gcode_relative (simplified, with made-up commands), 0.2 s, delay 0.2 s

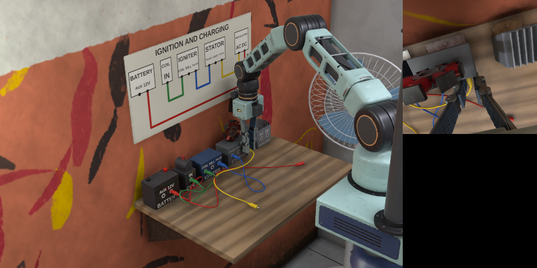R 617 -214 52, -1 0 -100, 1 -100 0, 17. Base. Camera -481 1094 986, 63 -62 -46, -72 -69 -5

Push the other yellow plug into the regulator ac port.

G91 G1 X-6.9 Y0.7 Z11.0 A-0.1 B-0.3 C0.0 S25.9
